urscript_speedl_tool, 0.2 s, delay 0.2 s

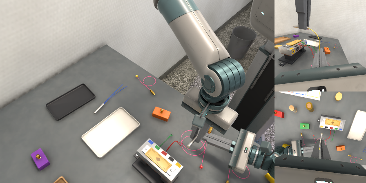R 181 598 316, 0 100 0, -73 0 69, 8. L 220 693 373, -84 17 51, 45 -27 85, 0. Base. Camera 797, 0 77 63, 100 0 0

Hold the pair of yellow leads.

speedl(in_tool([0.001, 0.001, 0.158, -0.01, 0.02, 0.00]), a=5) # right
rq_move(255) # right
speedl(in_tool([-0.073, 0.007, -0.022, 0.16, -0.18, -0.26]), a=5) # left
rq_move(254) # left
set_base([0.000, 0.000, 0.00])
